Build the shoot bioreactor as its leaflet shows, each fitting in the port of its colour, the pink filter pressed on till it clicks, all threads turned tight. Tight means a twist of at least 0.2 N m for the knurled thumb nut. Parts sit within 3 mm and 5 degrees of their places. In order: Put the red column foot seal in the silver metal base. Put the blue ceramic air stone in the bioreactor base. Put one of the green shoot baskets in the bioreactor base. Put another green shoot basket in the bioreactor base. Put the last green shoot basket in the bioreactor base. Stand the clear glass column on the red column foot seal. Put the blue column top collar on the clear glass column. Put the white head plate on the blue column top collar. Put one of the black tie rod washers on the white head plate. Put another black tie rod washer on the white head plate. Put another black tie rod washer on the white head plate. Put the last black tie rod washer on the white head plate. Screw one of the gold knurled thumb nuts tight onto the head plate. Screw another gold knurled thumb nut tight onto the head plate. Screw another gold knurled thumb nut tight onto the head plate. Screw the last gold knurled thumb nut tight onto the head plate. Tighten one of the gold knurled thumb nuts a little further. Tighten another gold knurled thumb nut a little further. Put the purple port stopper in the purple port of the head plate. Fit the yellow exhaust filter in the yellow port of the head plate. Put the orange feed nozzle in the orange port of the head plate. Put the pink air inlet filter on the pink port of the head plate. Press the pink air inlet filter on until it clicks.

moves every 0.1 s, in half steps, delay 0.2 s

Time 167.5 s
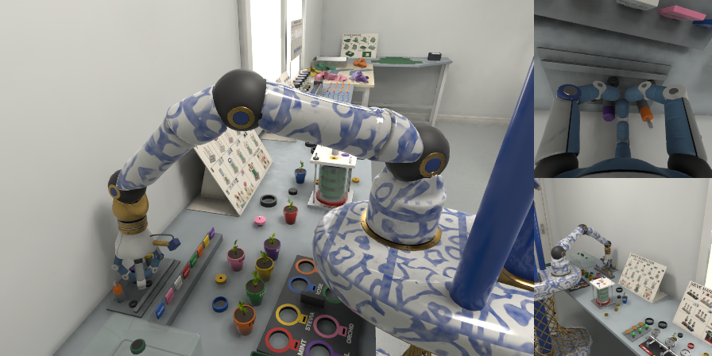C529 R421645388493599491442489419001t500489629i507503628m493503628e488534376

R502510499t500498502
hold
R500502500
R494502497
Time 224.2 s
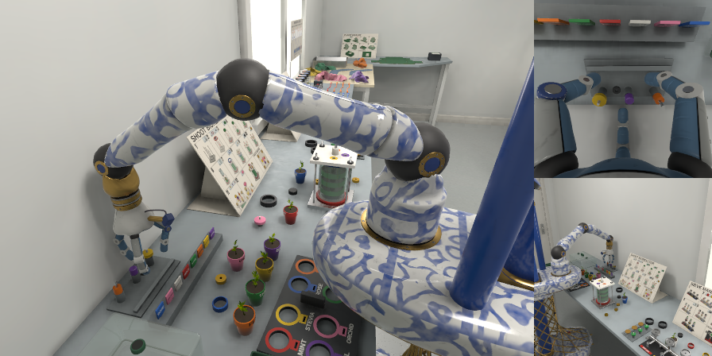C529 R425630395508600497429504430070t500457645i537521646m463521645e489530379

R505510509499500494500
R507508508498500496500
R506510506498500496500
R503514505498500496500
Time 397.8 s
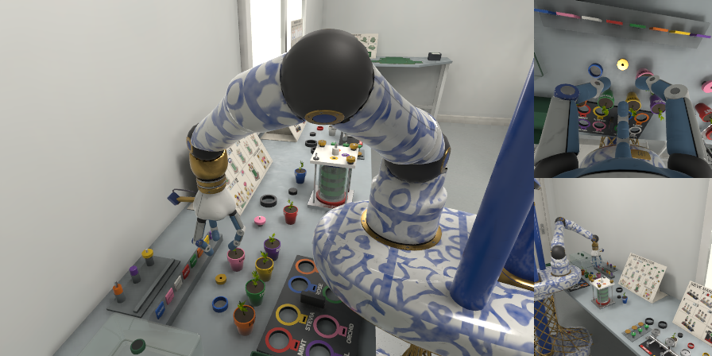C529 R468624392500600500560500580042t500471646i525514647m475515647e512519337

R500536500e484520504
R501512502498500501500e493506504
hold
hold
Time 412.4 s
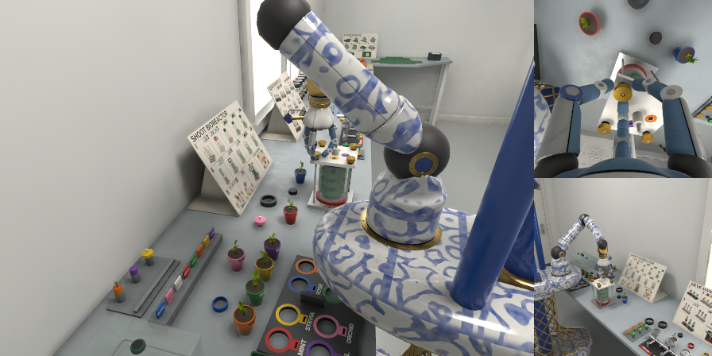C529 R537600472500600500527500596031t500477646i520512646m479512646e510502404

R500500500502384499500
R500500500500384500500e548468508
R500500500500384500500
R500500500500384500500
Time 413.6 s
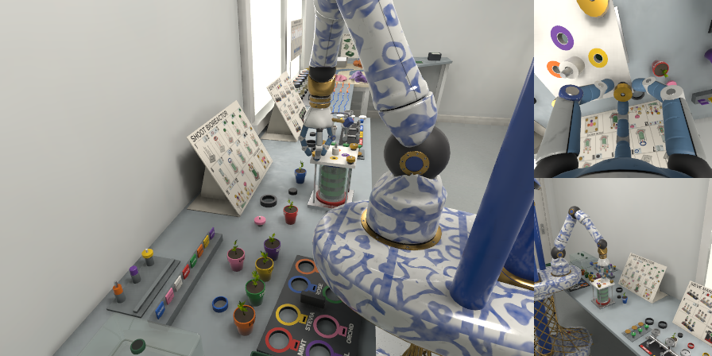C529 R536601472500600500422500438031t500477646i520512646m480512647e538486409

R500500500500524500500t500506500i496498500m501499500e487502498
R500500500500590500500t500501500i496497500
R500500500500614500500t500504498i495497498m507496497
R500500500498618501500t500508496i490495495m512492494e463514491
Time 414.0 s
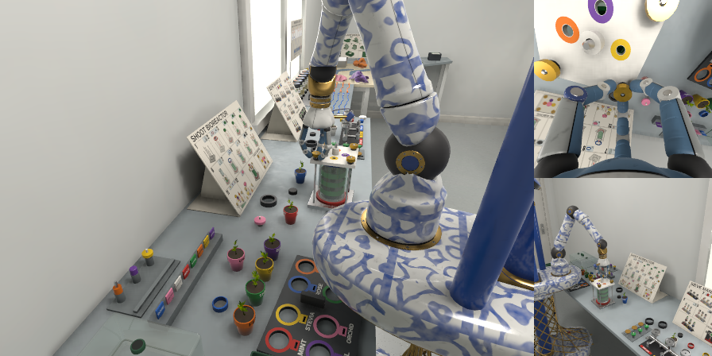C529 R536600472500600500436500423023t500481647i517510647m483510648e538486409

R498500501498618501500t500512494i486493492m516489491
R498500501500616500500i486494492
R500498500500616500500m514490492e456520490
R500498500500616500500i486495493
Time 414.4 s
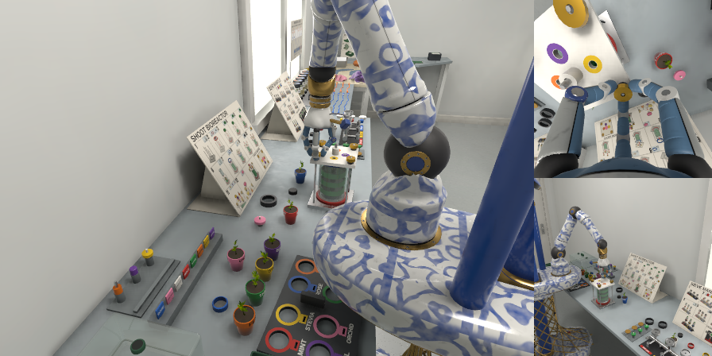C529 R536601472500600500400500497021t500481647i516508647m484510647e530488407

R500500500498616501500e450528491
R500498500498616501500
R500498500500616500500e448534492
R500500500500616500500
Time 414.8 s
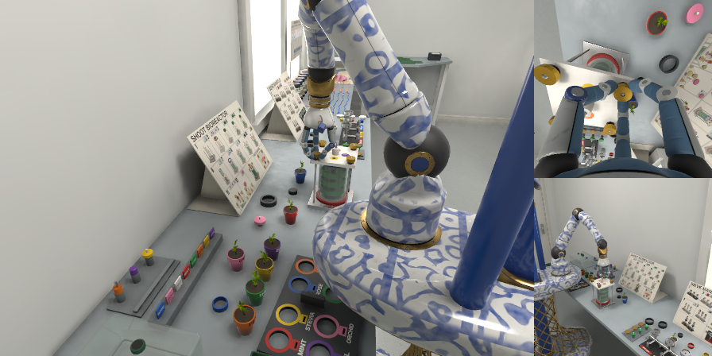C529 R537601472500600500430500572021t500482646i516509646m484509647e520494405

R500500500500616500500e451540493
R500498500498616501500
R500498500500616500500e452546496
R500500500500616500500
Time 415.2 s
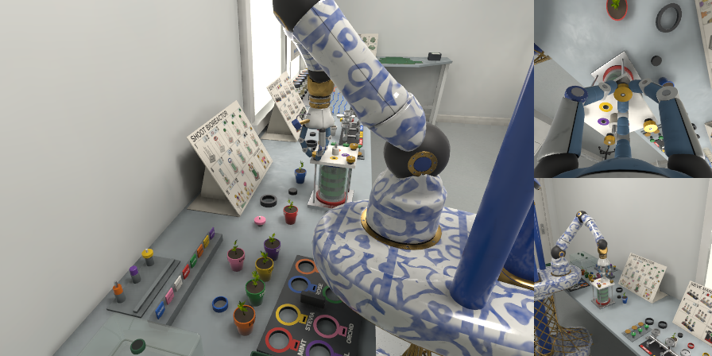C529 R537600472500600500506500600021t500482646i516509646m484509647e510502404

R500500500500616500500e458548498
R502498499501616502500
R502498499500616500500e466548500
R502498499498616501500
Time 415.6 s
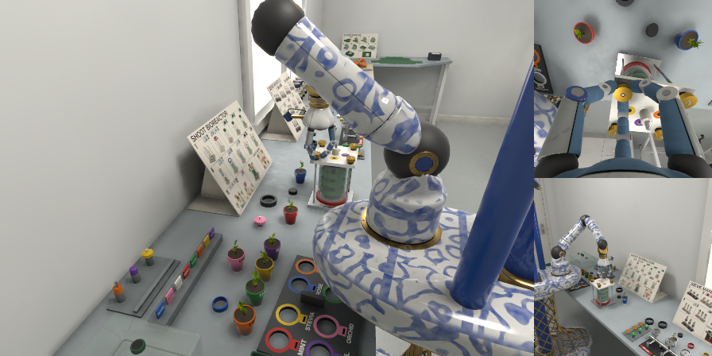C529 R537600472500600500571500570021t500482646i516509646m484509647e503509403

R502498499498616501500i485495492m513490492e470548503
R501498497500616500500
R501498497500618500500e474548503
R501498497500618500500
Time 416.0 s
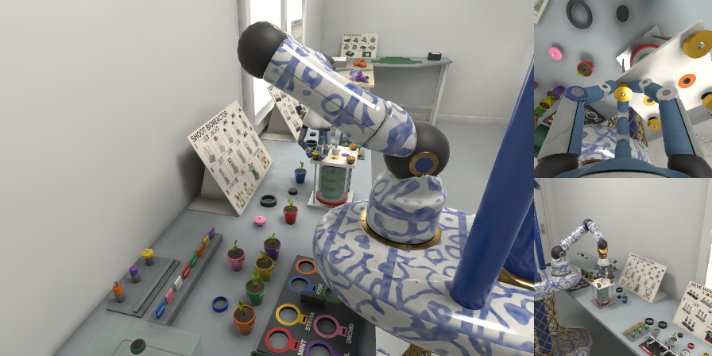C529 R537600472500600500599500484021t500482646i516509646m484509647e495521404

R501498497498616501500
R501498497498590501500e487532505
R501498497500548500500
hold
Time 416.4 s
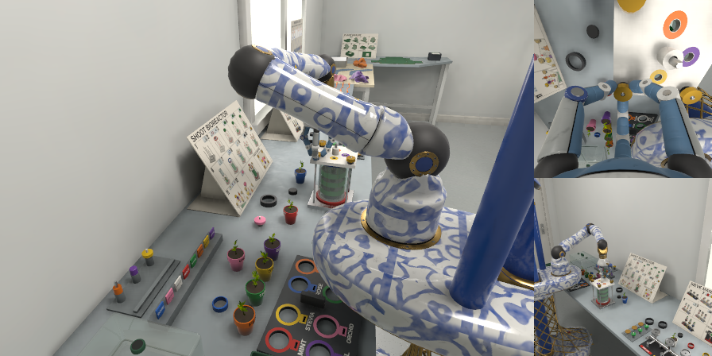C529 R537600472500600500555501417021t500481646i516509646m484509647e491529405

hold
hold
Rt500506498i493497497m507495497
Rt500500501i499500500m501500500
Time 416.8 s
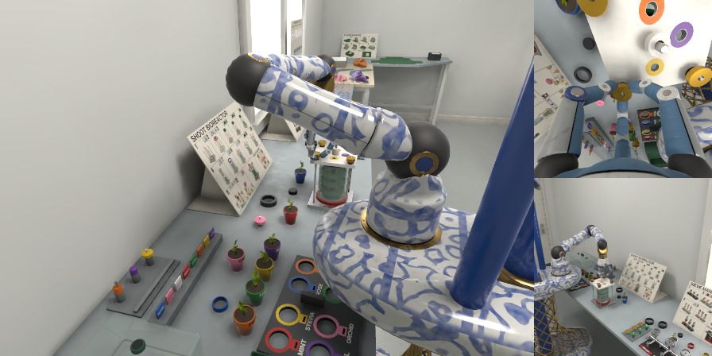C529 R537600472500600501544501410021t500481647i516509646m484508647e491530404

Rt500499500i501501500m499501500
Rt500499500i501501500m499501500
Rt500499499i501501500m498501500
Rt500498499i502502500m498501500
Rt500498499
Ri501501499
Ri501500500m498501500
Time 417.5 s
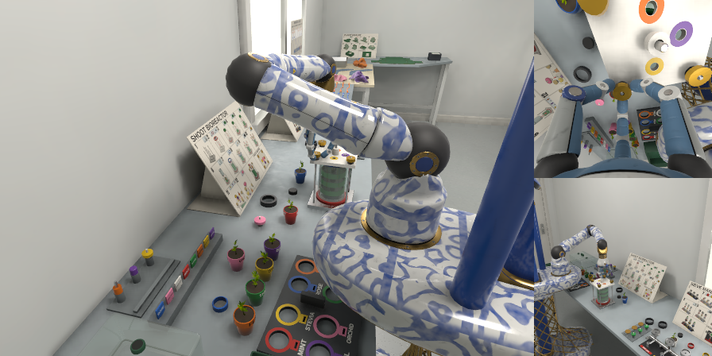C529 R537600471500600501545501411028t500477647i518511646m481510647e491530404

hold
R500500500500476500500
R501500502500432500500i501500500
R501500502500398500500m500501499e517462498
R501498502500384500500
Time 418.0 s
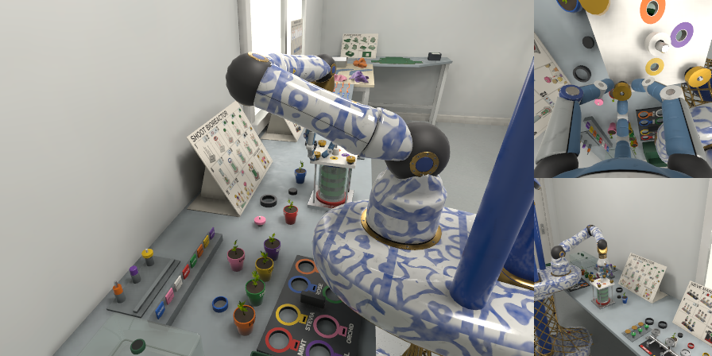C529 R537600471500600500555500417031t500476646i520511646m479511647e492528404

R500498500500382500500e520458496
R500498500502384499500
R500500500502384499500
R498500501500384500500e529456498
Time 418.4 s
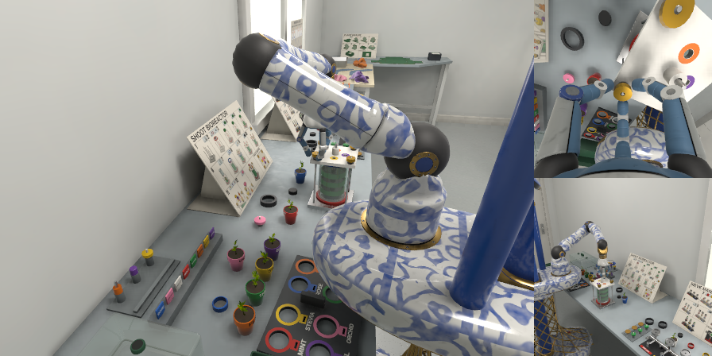C529 R537600472500600500599500483031t500476646i520511646m479512646e496519404

R501500502500384500500
R501498502500384500500e534456500
R500498500500384500500
R500498500500382500500e539456501
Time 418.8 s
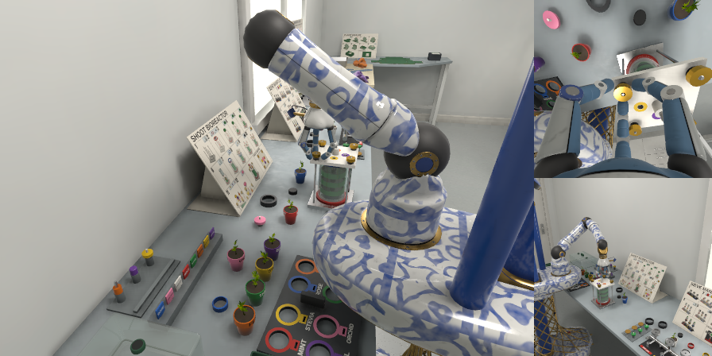C529 R537600472500600500579500562031t500476646i520511646m479512646e503509403

R500500500502384499500
R500500500502384499500e543458504
R500498500500384500500
R500498500500384500500e548462508
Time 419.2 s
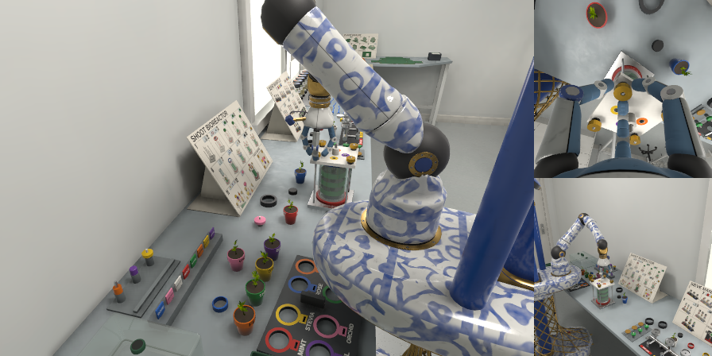C529 R537601472500600501507499600031t500476646i520511646m479512646e512500404

R501500502500384500500
R500500500500384500500
R500500500500384500500e548472508
R500498500502384499500
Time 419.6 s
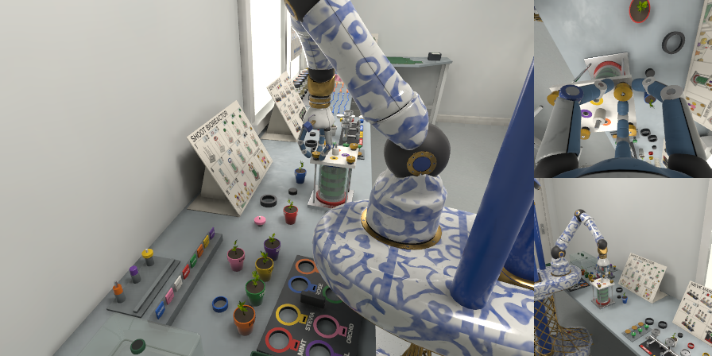C529 R537601472500600500430500572031t500476646i520511646m479512646e523492406

R499500498502384499500
R500500500500384500500e540482510
R502500499500384500500
R500500500500384500500
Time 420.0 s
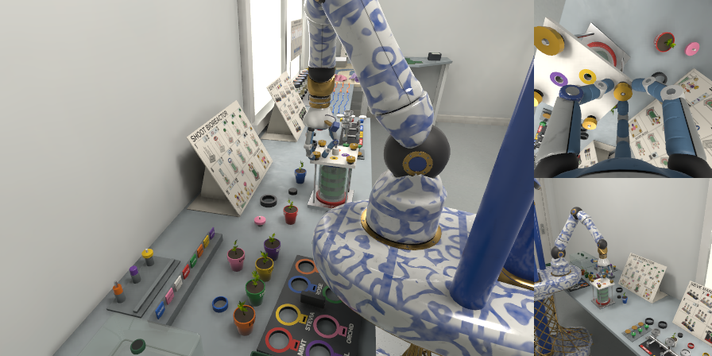C529 R536601472500600501400500506031t500476646i520511646m479512646e530488407

R500498500502384499500t500504500i497498500m503498500
R500498500502384499500e528492505
R499500498500434500500t500504500i497498500m503498500
R500500500500524500500t500504500i496498500m504498500
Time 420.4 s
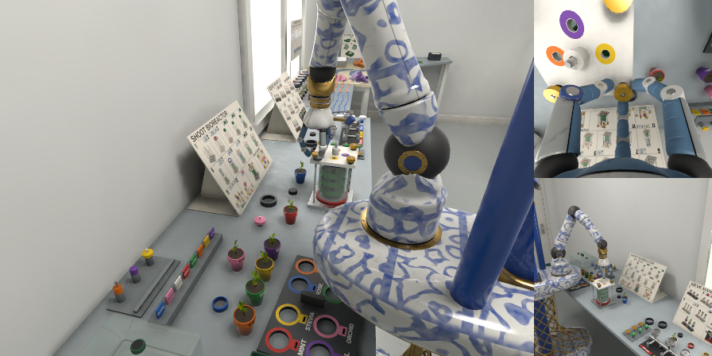C529 R536601472500600500436500423028t500478646i519511646m480511646e539485410

R500500500500590500500t500499500
R500500500500614500500t500501499i498500499m501499499e466510491
R500500500498618501500t500506498i493497497m506496497
R500500500498616501500t500510496i488494494m511493494
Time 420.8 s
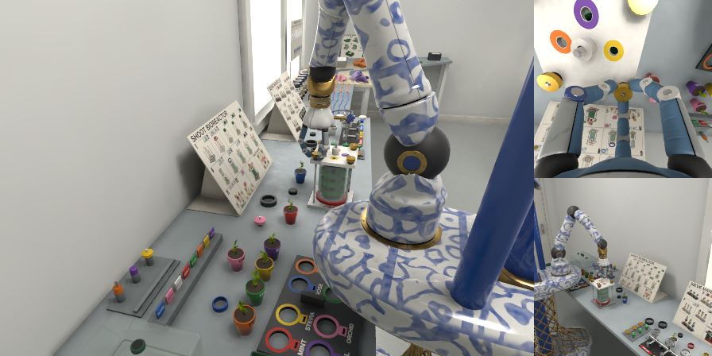C529 R536601472500600501422500438024t500480647i518509647m483511647e536486409

R501500502500616500500t500511495i486494493m513492493e458520489
R500500500500616500500
R498498501500616500500t500509496e450524488
R500498500498616501500
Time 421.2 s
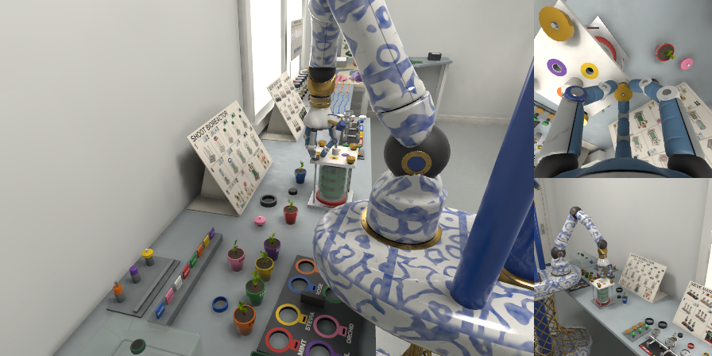C529 R537601472500600500400500507021t500482646i517508646m484511646e530489407

R499500503500616500500e448532492
R501500502500616500500
R501498502500616500500e448538492
R501500502498616501500
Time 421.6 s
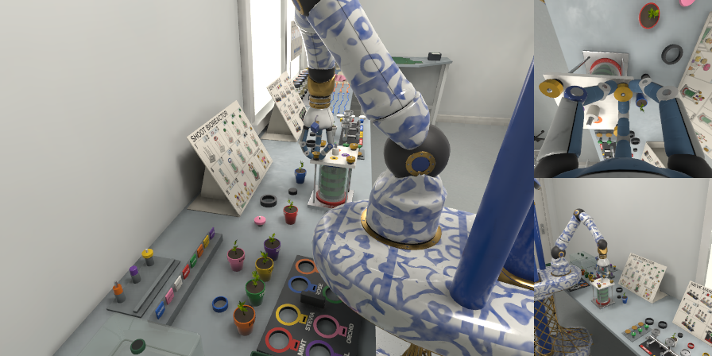C529 R537601472500600500447500585021t500481646i517508646m484510646e517496405

R500500500500616500500e451544494
R500500500500616500500
R500500500500616500500e455548497
R503500501500618500500
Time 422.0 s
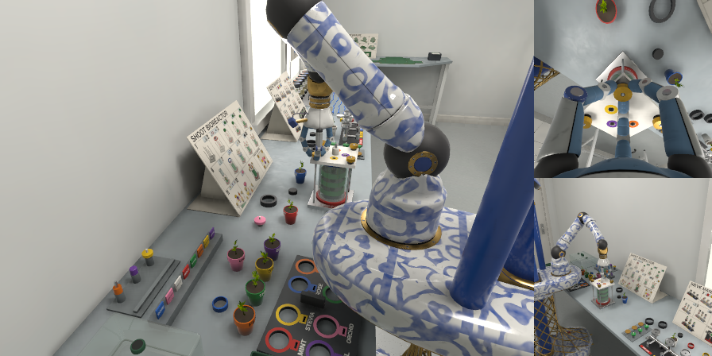C529 R537601472500600500527500596021t500481646i516508646m484510646e507505404

R502500499500618500500e462550500
R502498499500616500500
R502498499500616500500e469546501
R502500499500616500500
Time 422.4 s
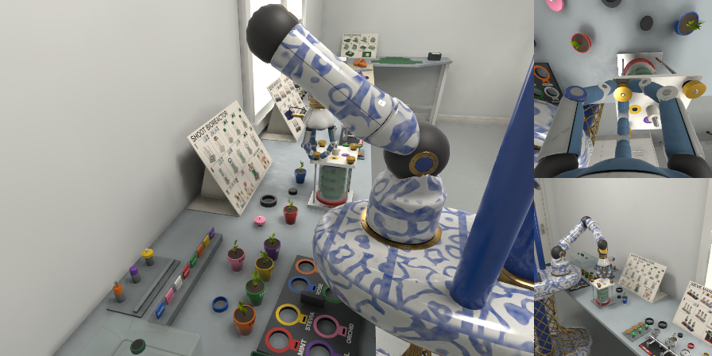C529 R537600472500600500590500544021t500481646i516508646m484510646e499514403

R502500499498616501500e475546504
R501498497498616501500
R501498497500616500500e479546503
R501498497500616500500m511493495
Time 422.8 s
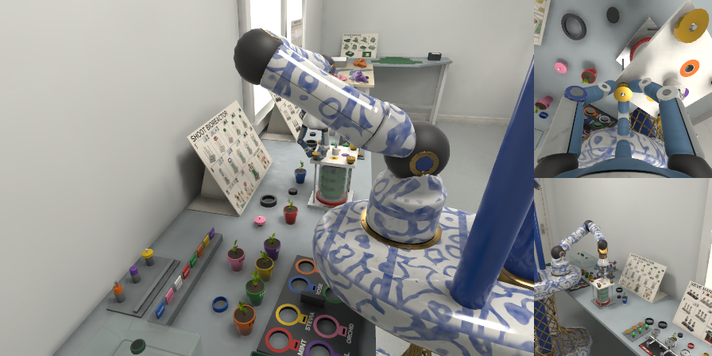C529 R537600472500600500596500473021t500481646i516508646m484510646e495521404

R501498497500592500500
R501498497498548501500
hold
hold
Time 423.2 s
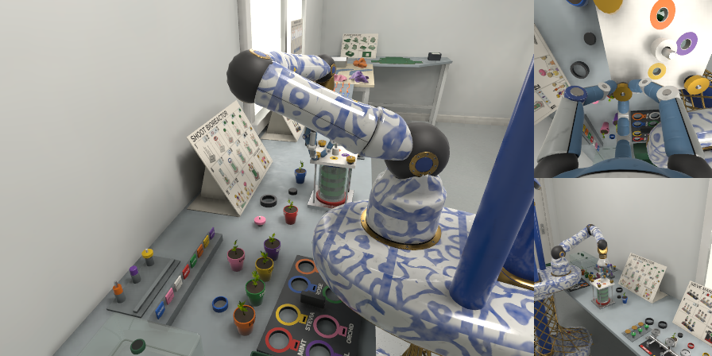C529 R537600472500600501546501411021t500481646i516508646m484510646e491530405

Rt500508497i490496496m508495496
Rt500503499i497499499m503498499
Rt500499500i501500500m499500500
Rt500499500i501501500m499501500
Rt500499500i501501500m498501500
R500500500t500498500i501502500m498501500
hold
Rt500499499m499501500
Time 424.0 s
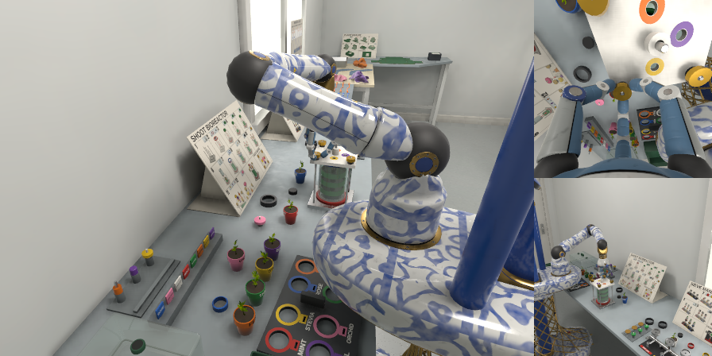C529 R537600472500600500545500411027t500478647i519509646m482511646e491529405

Ri501501500m499501500
Ri501501500
R500500500500494500500t500499500i501501500m499500500e497506499
R500500500502454499500i501501500m499500500e503492496
R500500500502412499500
R500500500500388500500e518458495
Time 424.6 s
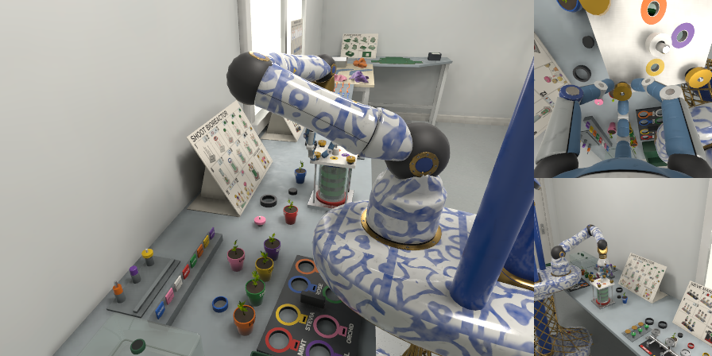C529 R537600472500600500555500417030t500477646i520511646m480512646e491529404

R500500500500384500500
R500498500500384500500e521458497
R500498500500384500500
R501498502502384499500e526458497
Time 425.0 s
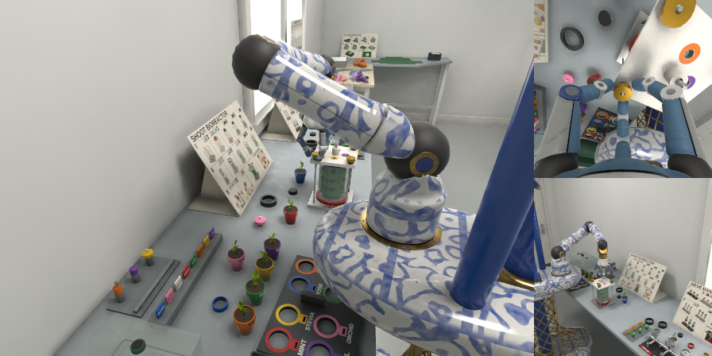C529 R537600472500600500599500483031t500476646i521511646m480512646e495520404

R500500500502382499500
R500500500500382500500e533454498
R500498500500384500500
R501498502500384500500e538456502
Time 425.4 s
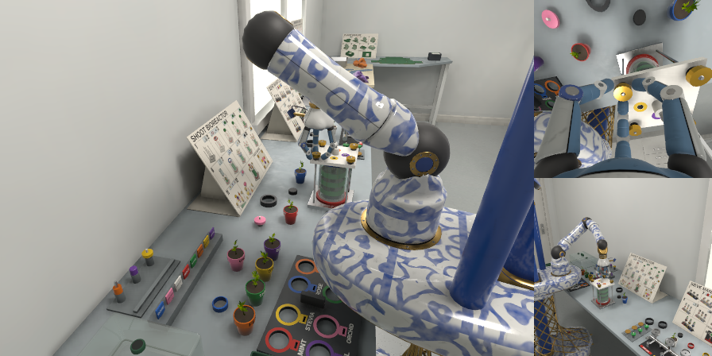C529 R537601472500600500578500562031t500476646i521511646m480512646e502511403

R500500500500384500500
R498500501500384500500e543458504
R500498500500384500500
R500498500502384499500e546462505
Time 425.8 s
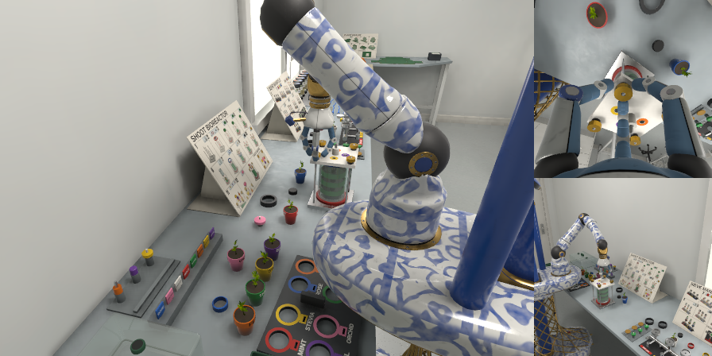C529 R537601472500600500506500600031t500476646i521511646m480512646e510502404

R500500500502384499500
R500500500500384500500
R500500500500384500500e549470510
R500498500500384500500
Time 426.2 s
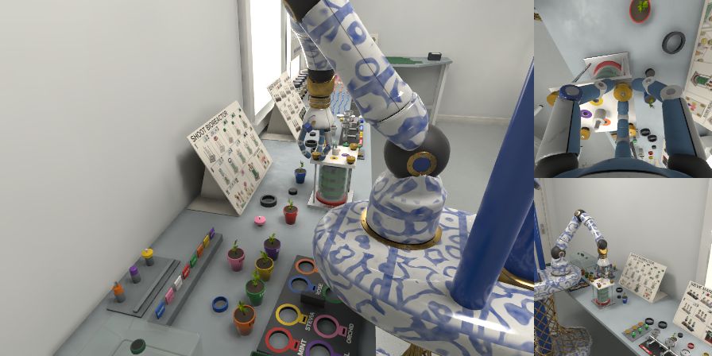C529 R536601472500600500430500571031t500476646i521511646m480512646e521493405

R500500500500384500500
R500500500502384499500e541480509
R500500500502384499500
R499498498500384500500
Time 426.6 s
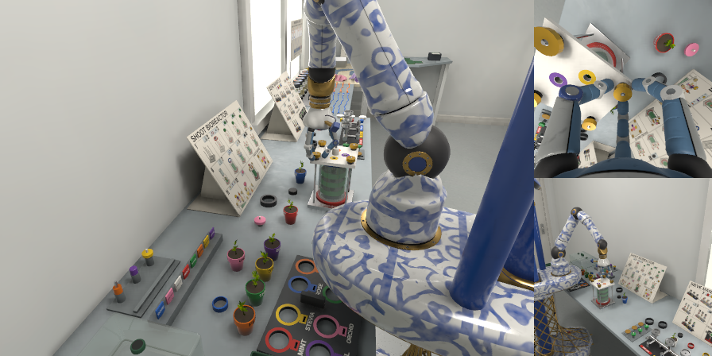C529 R537601472500600500400500496031t500476646i521511646m480512646e530488408

R502498499500386500500t500502500i498499500m502499500
R503500501502386499500t500504500i496498500m504498500e529490507
R500500500502400499500i496498500
R500500500500476500500t500504500i496498500m501499500
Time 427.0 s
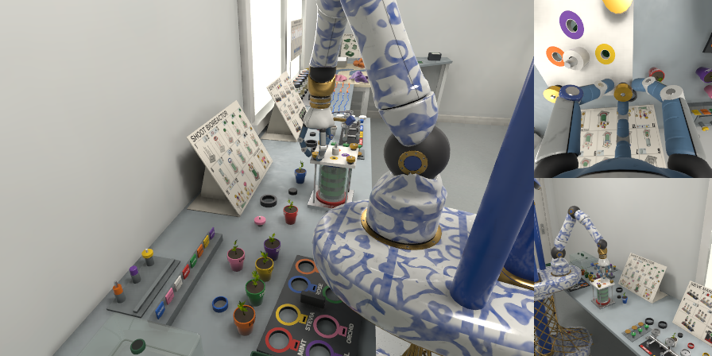C529 R537601472500600500436500423028t500478646i519511646m481511647e538486410

R500500500500560500500t500504500i496498500m499500500
R500500500500606500500t500499500i499500500m501499500e467510490
R497500499498616501500t500503498i494498497m507495497
R498500501498618501500t500507496i489495494m513492494
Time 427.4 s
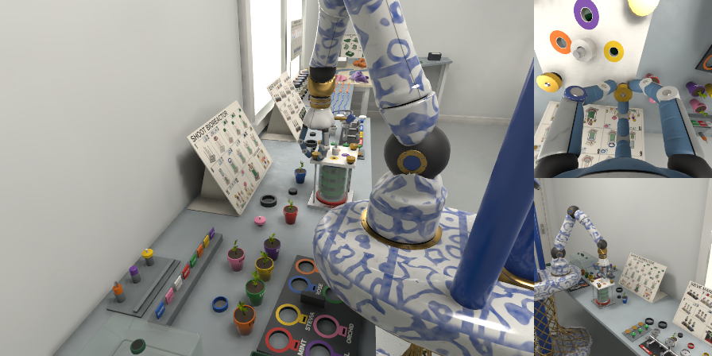C529 R537601472500600501422500438025t500480647i517509647m481511647e536486409

R501500502500618500500t500511495i486492492m514491492e458518489
R500498500500616500500m512492494
R500498500500616500500e453524489
R500498500498616501500
